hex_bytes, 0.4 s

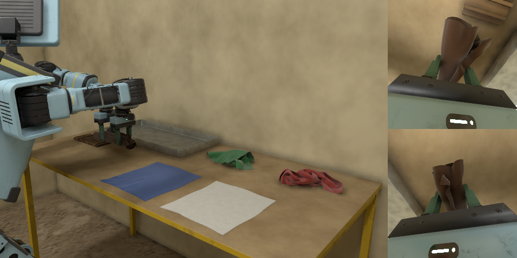R -318 490 1611, 0 100 0, -65 0 -76, 50. L -409 487 1687, 1 100 0, 65 0 76, 50. Base. Camera 1366, 0 26 97, 100 -1 0

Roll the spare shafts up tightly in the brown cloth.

800800800800800800969800800800800800800969853853800
